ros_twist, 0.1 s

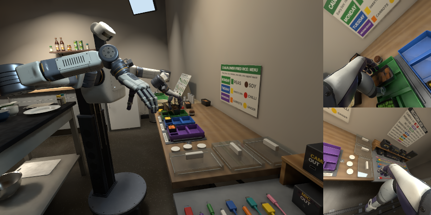R 440 -420 231, 0 0 -100, 98 -18 0, 96, tips 15 -12 123, 21 106 124, 4 106 125, -13 107 122, -28 104 102. L 479 125 77, 0 10 -99, -92 -40 -4, 56, tips 15 -11 124, 21 -82 125, 4 -82 125, -12 -83 122, -28 -85 109. Base. Camera 667 -1004 400, -24 93 -27, 97 23 -7

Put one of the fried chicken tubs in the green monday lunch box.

right_twist: {linear: {x: 0.000, y: 0.000, z: 0.000}, angular: {x: 0.00, y: 0.00, z: 0.00}}
right_gripper: {position: 0.096}
right_thumb: {thumb_x: 0.000, thumb_y: 0.000, thumb_z: 0.000}
right_index: {index_x: 0.000, index_y: 0.000, index_z: 0.000}
right_middle: {middle_x: 0.000, middle_y: 0.000, middle_z: 0.000}
right_ring: {ring_x: 0.000, ring_y: 0.000, ring_z: 0.000}
right_little: {little_x: 0.000, little_y: 0.000, little_z: 0.000}
left_twist: {linear: {x: 0.000, y: 0.000, z: 0.000}, angular: {x: 0.00, y: 0.00, z: 0.00}}
left_gripper: {position: 0.055}
left_thumb: {thumb_x: 0.000, thumb_y: 0.000, thumb_z: 0.000}
left_index: {index_x: 0.000, index_y: 0.016, index_z: 0.008}
left_middle: {middle_x: 0.000, middle_y: 0.018, middle_z: 0.000}
left_ring: {ring_x: 0.000, ring_y: 0.000, ring_z: 0.000}
left_little: {little_x: 0.000, little_y: 0.028, little_z: 0.003}
cmd_vel: {linear: {x: 0.000, y: 0.000}, angular: {z: 0.00}}
